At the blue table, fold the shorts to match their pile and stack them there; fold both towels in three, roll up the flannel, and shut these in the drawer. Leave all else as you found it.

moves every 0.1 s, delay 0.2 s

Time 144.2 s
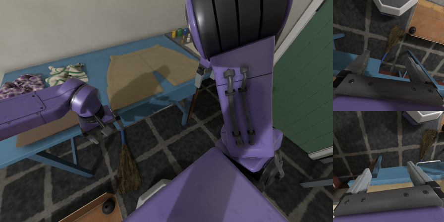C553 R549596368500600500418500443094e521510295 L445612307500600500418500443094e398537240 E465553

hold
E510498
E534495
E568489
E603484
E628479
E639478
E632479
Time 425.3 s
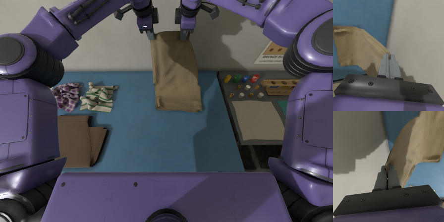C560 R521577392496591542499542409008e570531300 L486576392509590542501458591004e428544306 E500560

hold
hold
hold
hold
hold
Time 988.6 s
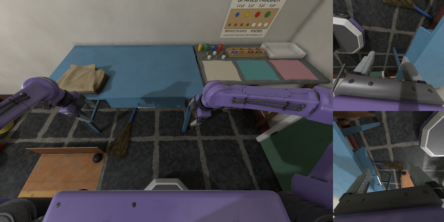C555 R535627335483595526500526403094e617556283 L410626336526595517500483598070e368572248 E500555

done
